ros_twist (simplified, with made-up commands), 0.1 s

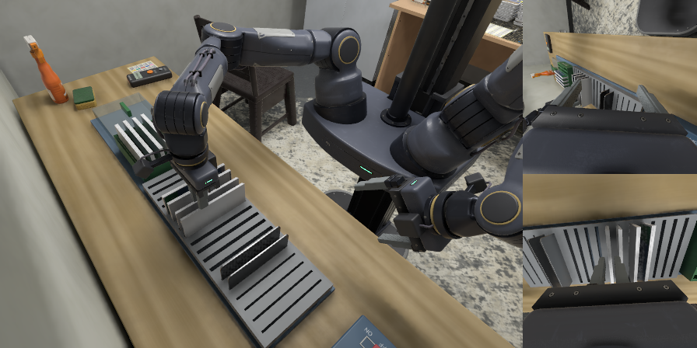R 606 -80 927, 0 0 -100, -1 -100 0, 16. L 387 194 980, 0 -70 -71, 1 71 -70, 103. Base. Camera 777 316 1449, -45 -52 -73, -77 64 2

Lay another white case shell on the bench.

right_twist: {linear: {x: 0.000, y: 0.004, z: -0.058}, angular: {x: 0.00, y: 0.00, z: 0.00}}
right_gripper: {position: 0.016}
left_twist: {linear: {x: 0.000, y: 0.000, z: 0.000}, angular: {x: 0.00, y: 0.00, z: 0.00}}
left_gripper: {position: 0.104}
cmd_vel: {linear: {x: 0.000, y: 0.000}, angular: {z: 0.00}}
